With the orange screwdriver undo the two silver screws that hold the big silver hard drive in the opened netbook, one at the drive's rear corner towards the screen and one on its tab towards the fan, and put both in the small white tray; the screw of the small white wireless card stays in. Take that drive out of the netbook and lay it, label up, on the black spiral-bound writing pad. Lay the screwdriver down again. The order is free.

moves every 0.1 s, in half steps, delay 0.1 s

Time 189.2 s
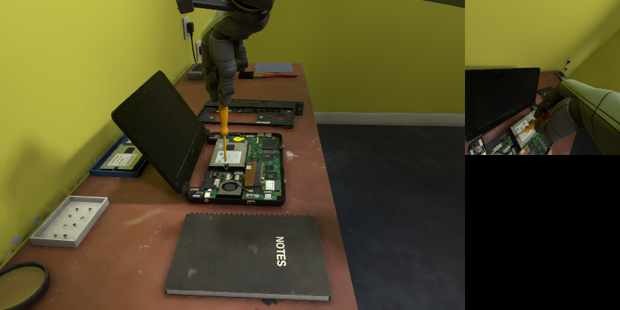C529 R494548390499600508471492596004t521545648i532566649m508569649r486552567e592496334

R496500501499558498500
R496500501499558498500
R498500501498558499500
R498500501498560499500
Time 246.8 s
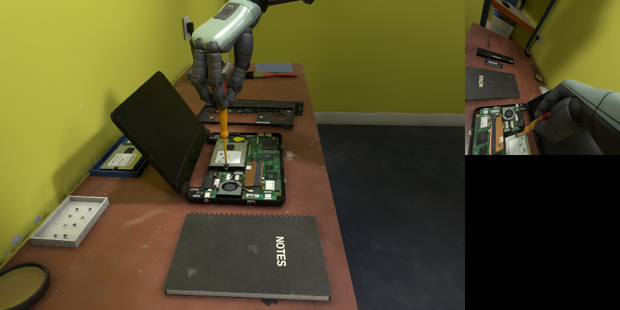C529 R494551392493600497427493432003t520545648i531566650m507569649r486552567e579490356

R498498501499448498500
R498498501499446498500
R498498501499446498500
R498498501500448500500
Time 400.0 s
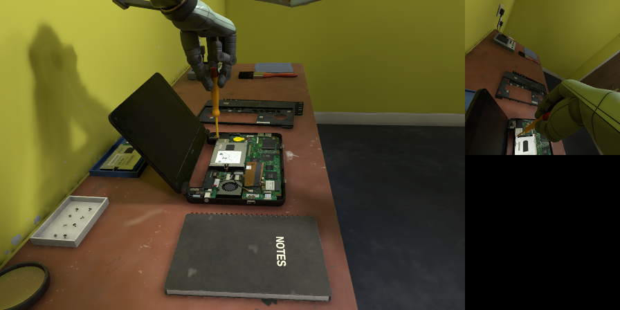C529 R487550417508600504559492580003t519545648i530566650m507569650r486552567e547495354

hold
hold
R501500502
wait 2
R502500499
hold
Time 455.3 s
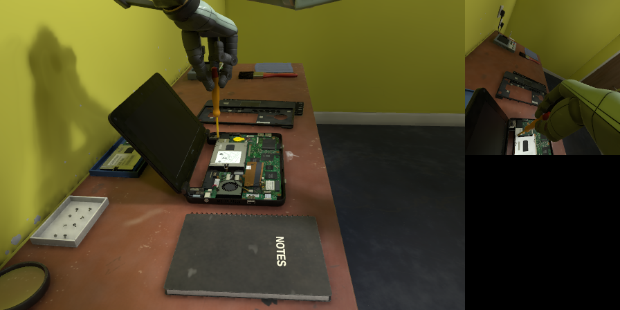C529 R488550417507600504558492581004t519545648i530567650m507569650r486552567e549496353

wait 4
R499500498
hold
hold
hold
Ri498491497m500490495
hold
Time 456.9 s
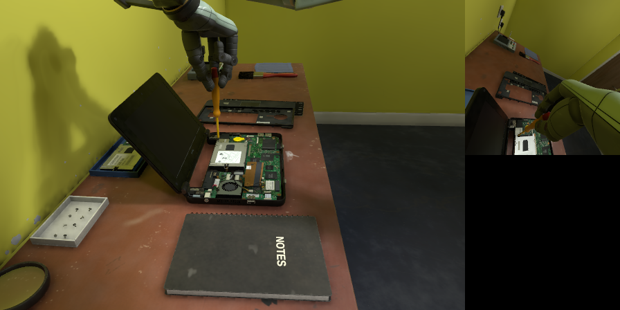C529 R488550417507600504558492581004t519545648i530567650m507569650r486552567e548496353

hold
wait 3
R501498502
hold
hold
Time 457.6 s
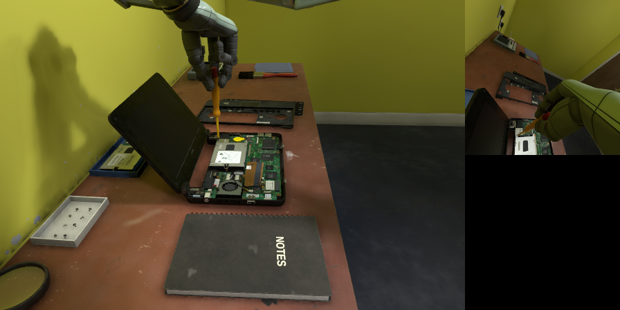C529 R488550417507600504558492581004t519545648i530567650m507569650r486552567e548496354

hold
R499500498
hold
R500500500
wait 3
R500498500
hold
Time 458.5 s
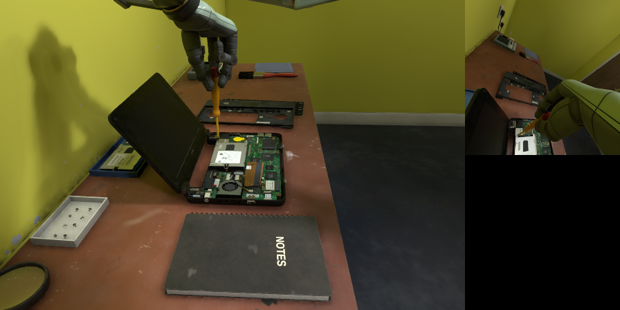C529 R487550417507600504558492581004t519545648i530567650m507569650r486552567e548496354

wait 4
R500504500
R500508500
hold
hold
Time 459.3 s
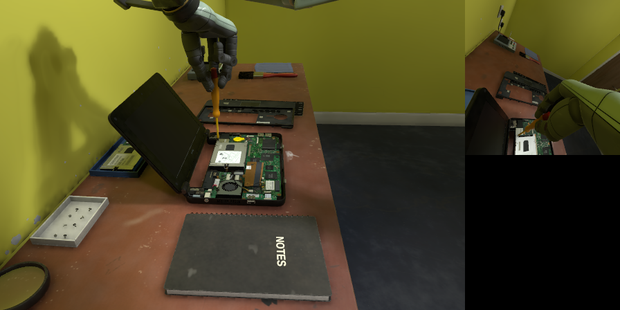C529 R487551417507600504558492581004t519545648i530566650m507569649r486552567e548496354

hold
R502504499500486500500
R502504499500470500500
R503504497500454500500
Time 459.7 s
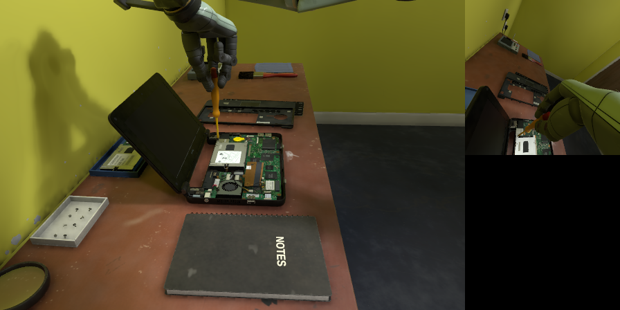C529 R487551417507600505552492585003t519545648i530567650m507569649r486552567e549497353

R503504497500442500500
R503504497500438500500
R503504497500436500500
R505504497501436502500
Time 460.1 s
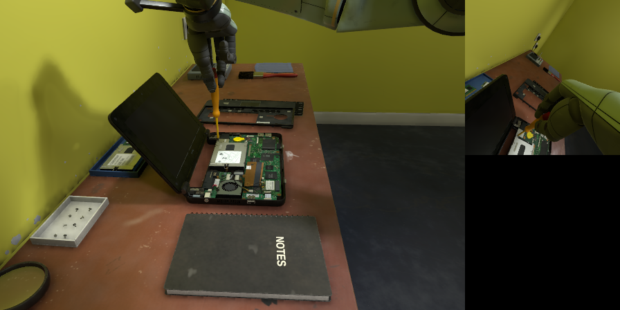C529 R487551416505600507512493599003t519545648i530567650m507569649r486552567e562506348

R506504498501436502500
R506504498500436500500
R506504498500436500500
R504504499501438502500
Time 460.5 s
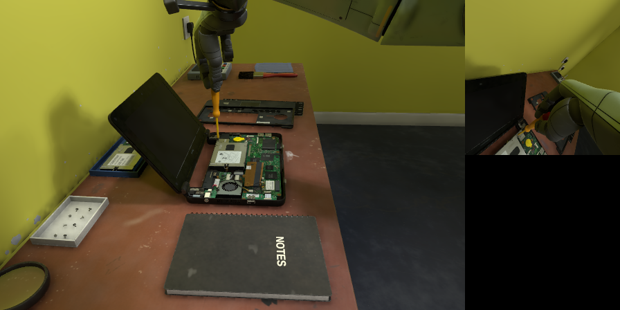C529 R488551416501600508465493593004t520545648i530567650m507569649r486552567e575512345

R504504501501438502500
R506504500501440502500
R506504500498442501500
R505504503498442501500
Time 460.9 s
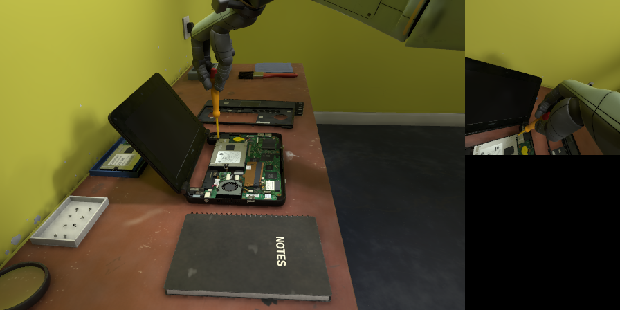C529 R489551416497600509427492568003t520545648i530567650m507569649r486552567e584514345

R503504503500442500500
R503504503500442500500
R505504503498440501500
R505504503498438501500
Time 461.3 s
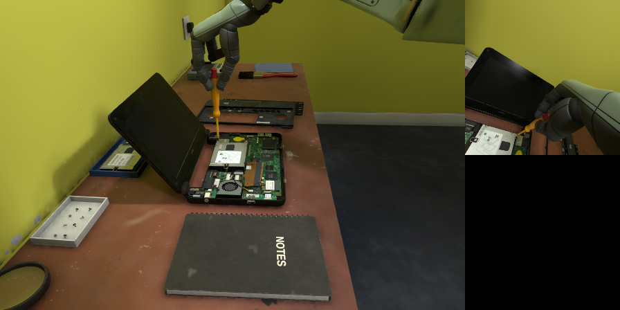C529 R489551416494600507405492530003t520545648i530567650m507569649r486552567e585513349

R503504503498438501500
R502504506498436501500t501516494m501491496
R502504506500436500500
R503504503499436498500
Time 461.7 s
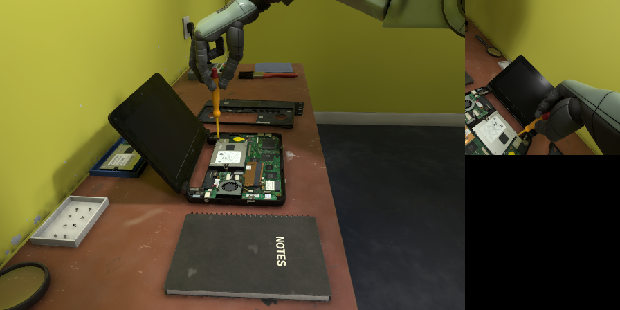C529 R490551417491600503402492483004t520545648i530567650m508569649r486552567e580510359

R503504503498436499500
R501504504498436499500
R501504504498436499500
R501504504499438498500
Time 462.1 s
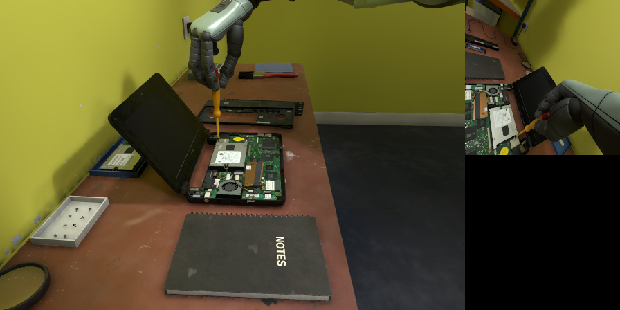C529 R490551417491600499421492440004t520545648i531567650m508569649r486552567e572501372

R499504504499440498500
R499504502499444498500
R501504502499454498500
R501504502499468498500
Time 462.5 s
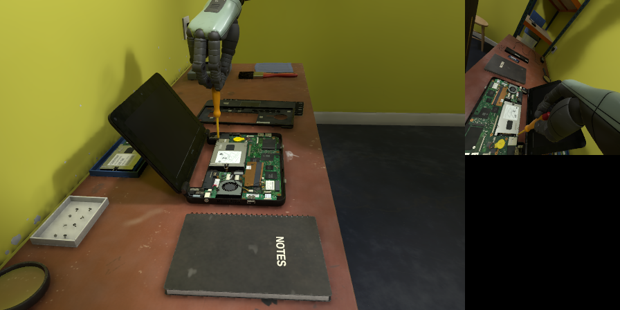C529 R490551418492600495454492412004t520545648i531567650m508569649r486552567e560489384

R500504500499484498500
hold
hold
hold
R501498502
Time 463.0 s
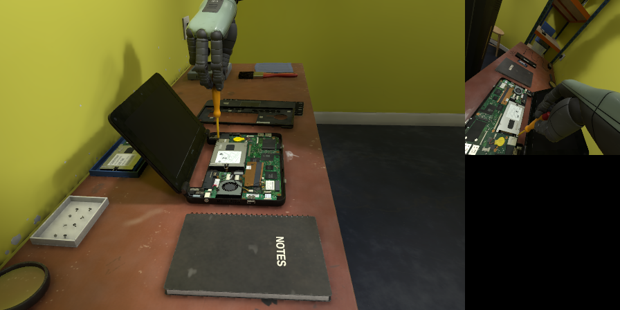C529 R490551418493600494463492407004t520545648i531567650m508569649r486552567e556482388

R501492502
R500492500499506498500
R502492499500514500500t500513496i498492497m500493497
R502494499500526500500t500510497i499493498m500494498
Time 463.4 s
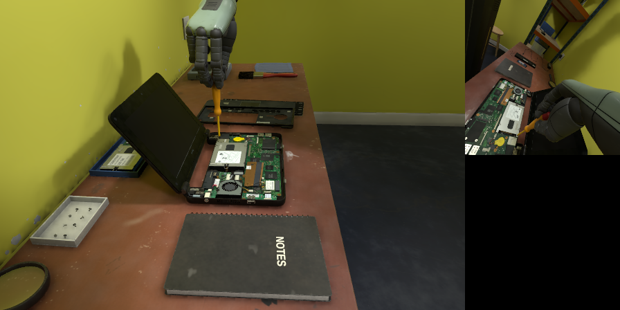C529 R490549418494600494461492408004t520545648i531567650m508569650r486552567e556483387

R501496498500536500500t500511496i498493497m500493497
R501498498500546500500
R501500498500554500500t500514495i498492497m500491496
R501500496500556500500t501516495
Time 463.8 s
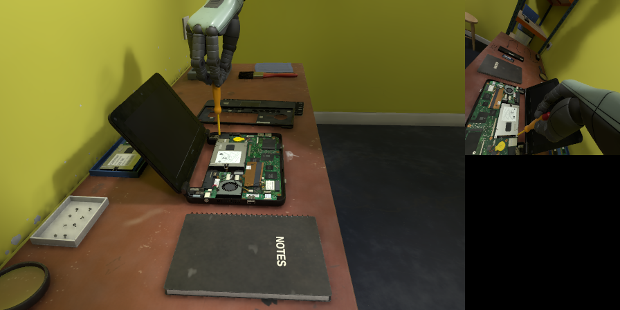C529 R490548418493600496439493421004t520545648i531566650m508569650r486552567e564492381

R501500496501556502500t501517494i498491497
R501500496501556502500m499491496
R501502496500556500500t501516494
R499502496500556500500
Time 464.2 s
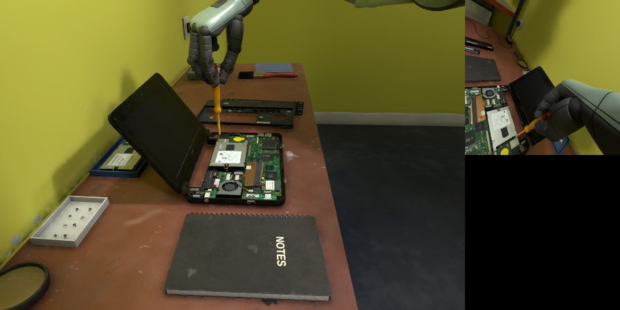C529 R490548417492600500411492455004t520545648i531566650m508569650r486552567e573503370

R499500496501556502500
R499500496501556502500
R499500496502556499500
R499502496502556499500
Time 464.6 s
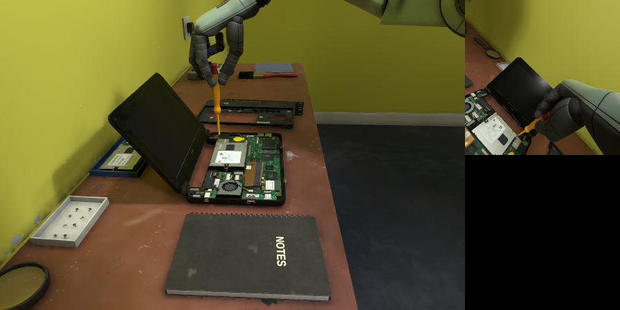C529 R490548417492600502400492496004t520545648i531566650m508569650r486552567e581510358

R499502496500556500500
R497502497500556500500
R498500499502556499500m500490495
R498500499502556499500
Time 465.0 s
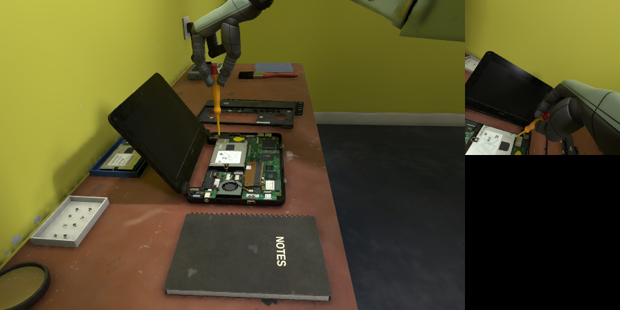C529 R490549416494600505408492539004t520545648i531566650m508569650r486552567e584513350

R497500497502556499500
R495502497502556499500
R496502499501556498500
R496500499499556498500
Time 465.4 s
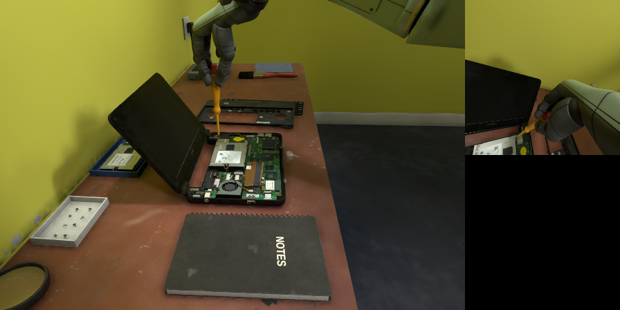C529 R489548416496600508433492574004t520545648i531566650m508569650r486552567e584514345

R496500499499556498500
R496502499501558498500
R496500499501558498500
R496500499499556498500
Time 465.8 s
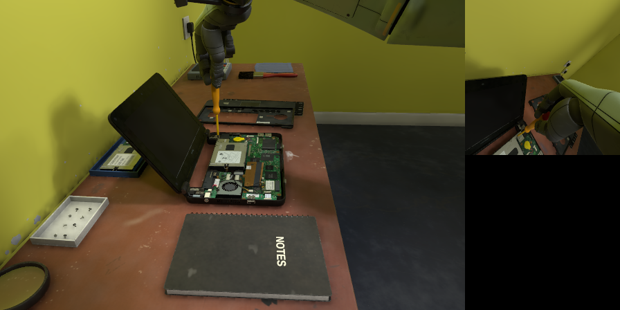C529 R489549416500600509470492595004t520545648i531566650m508569650r486552567e577512345

R496500501499556498500
R496500501499556498500
R498500501499556498500
R498500501499558498500
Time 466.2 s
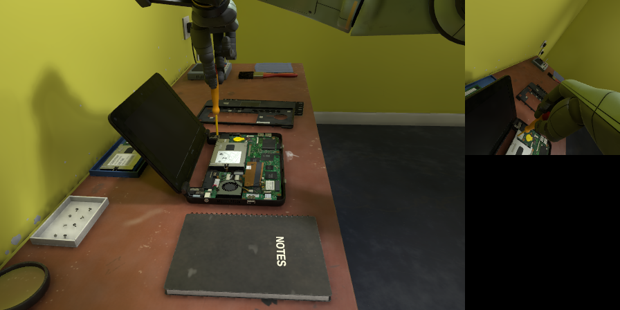C529 R488549416503600508513492599004t520545648i531566650m508569650r486552567e565507347

R497500503498556499500
R497500503498550499500
R499500502499540498500
R501500502499528498500
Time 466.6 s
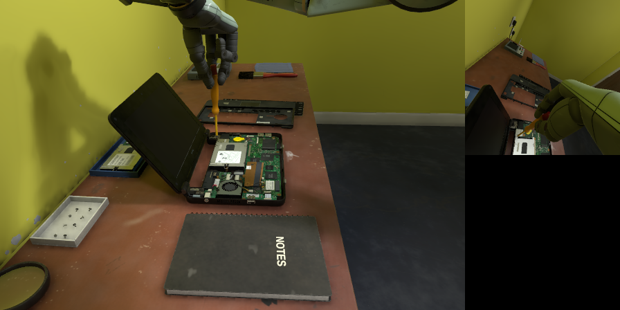C529 R487549417506600505552492585004t520545648i531566650m508569650r486552567e551499352

R502502499499518498500
hold
R500500500498502501500
hold
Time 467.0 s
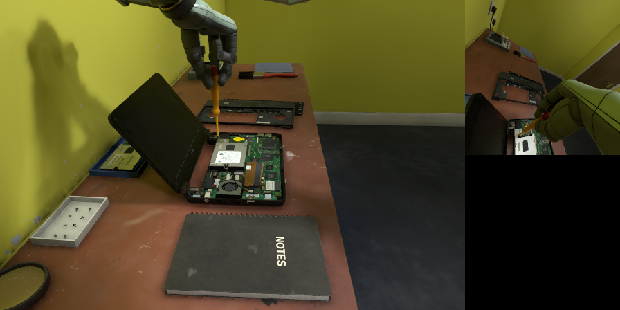C529 R487549417508600505564491576004t520545648i531566650m508569650r486552567e546494354

hold
hold
R502502499
R502506499
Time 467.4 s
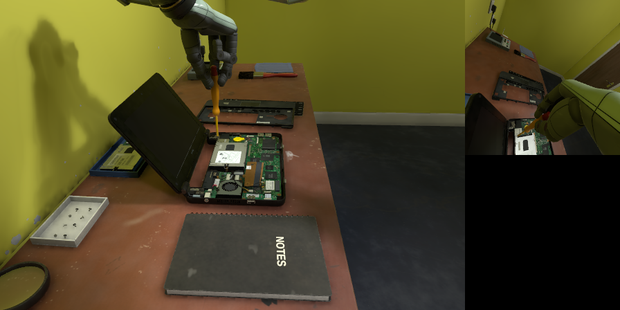C529 R487549417507600504564492576004t520545648i531566650m508569650r486552567e546494355

hold
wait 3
Rt502516494i497490496
hold
hold
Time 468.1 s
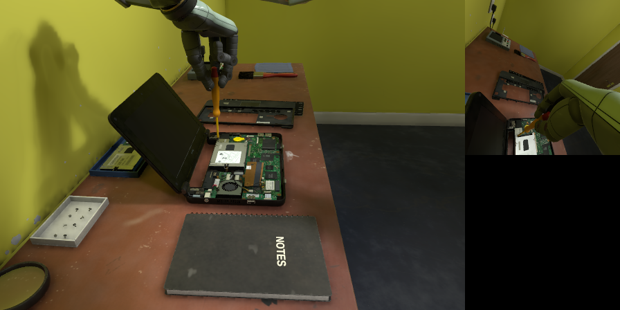C529 R488550417507600504564492576004t520545648i531566650m508569650r486552567e546494355

R501500502
R501498502t502510497i498493498m500494498
hold
Rm500493497
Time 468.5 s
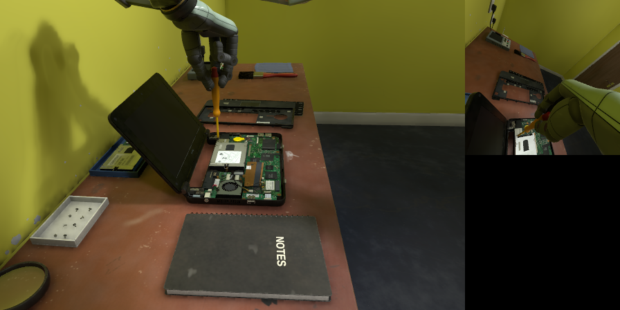C529 R488550417507600504564492576004t520545648i531566650m508569650r486552567e546494355

hold
hold
hold
R498500501
hold
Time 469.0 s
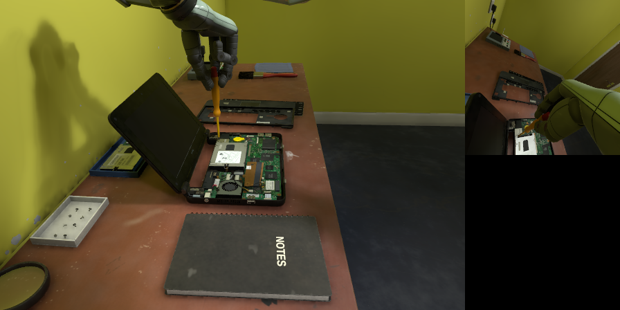C529 R488550417507600504564492576004t520544648i530566650m508569650r486552567e546494355

R498500501
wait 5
R500498500
hold
hold
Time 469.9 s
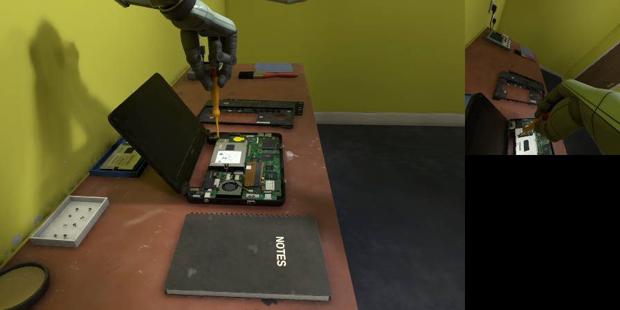C529 R487550417507600504564492576004t520544648i530566650m508569650r486552567e546494355

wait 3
R500504500
R500508500
hold
Rt501512496i499493497
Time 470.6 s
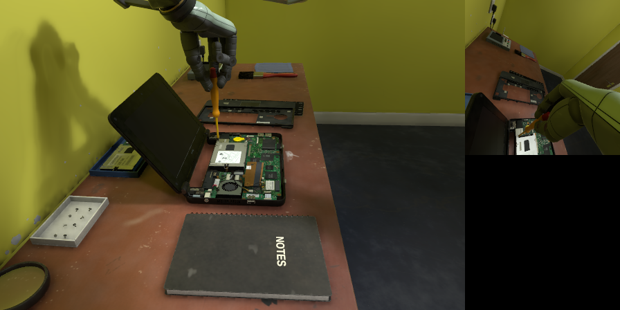C529 R487550417507600504564492576004t520544648i530566650m508569650r486552567e546494355

Rt502514495i498492496m500492496
Rt502516494i498491496m500491496
Rt502517494
Rm500492496
R500504500500498500500
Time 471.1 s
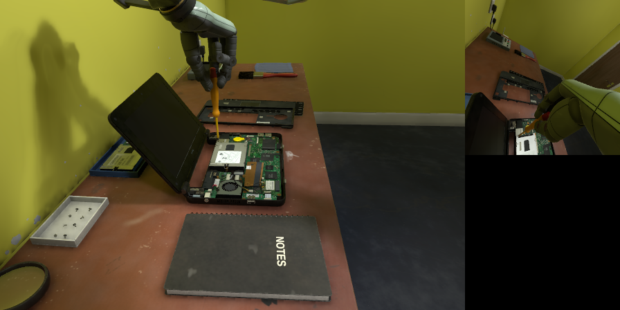C529 R487550417507600504564492576004t520545648i531566650m508569649r486552567e546494355

R500504500500488500500
R502504499500474500500
R503504497500458500500
R503504495500444500500
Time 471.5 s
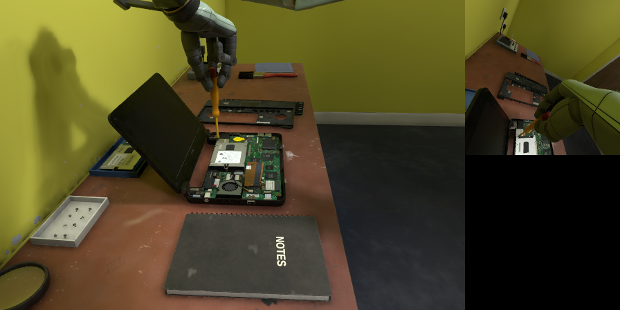C529 R487551417507600505553492584004t520545648i531566650m508569649r486552567e549496353

R503504495500440500500
R503504497501438502500
R503504497501438502500
R505504497500440500500
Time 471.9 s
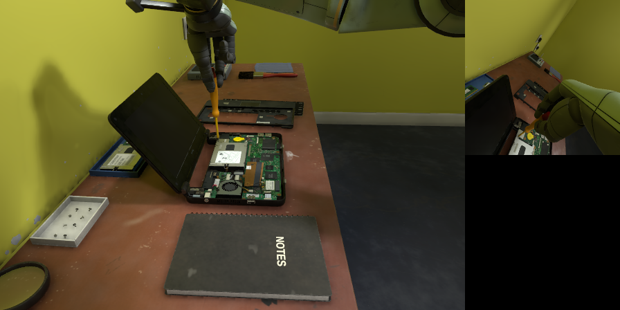C529 R487551417504600507510492599004t520545648i531566650m508569649r486552567e562506348

R504504499500440500500
R504504499501438502500
R506504498501438502500
R506504498501440502500
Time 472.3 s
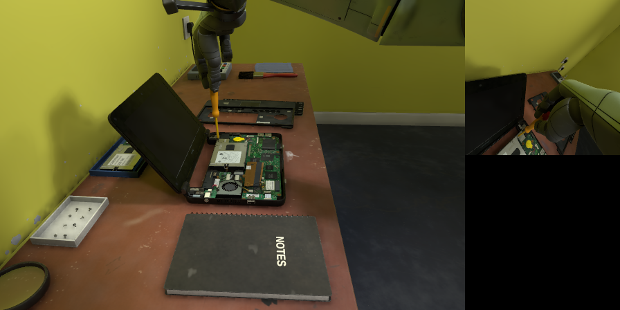C529 R488551416501600509465492593004t520545648i531566650m508569649r486552567e575512345

R506504498498440501500
R506504498498440501500
R504504501501442502500
R504504501501442502500
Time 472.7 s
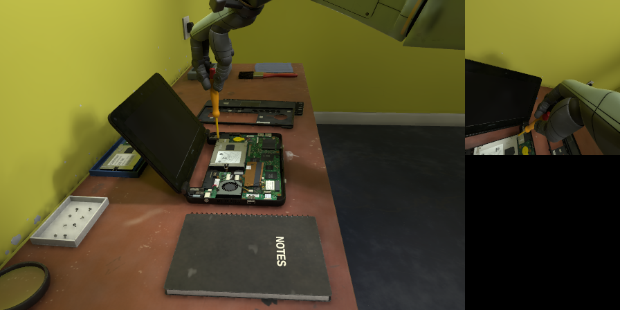C529 R488551416497600508428492569004t520545648i531566650m508569649r486552567e583514345

R504504501498442501500
R504504501498442501500
R505504503498440501500
R505504503498440501500
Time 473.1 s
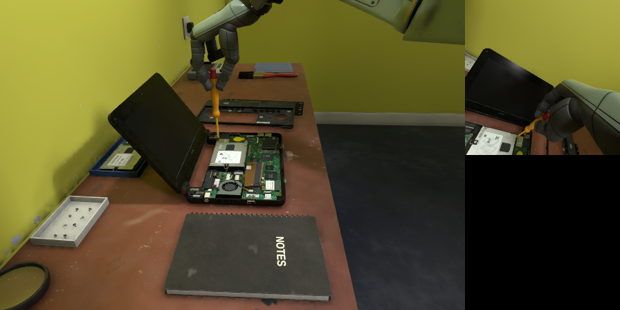C529 R489551416493600506406492532004t520545648i531566650m508569649r486552567e585513349

R503504503498440501500
R503502503499438498500
R503504503499438498500
R503504503498440501500
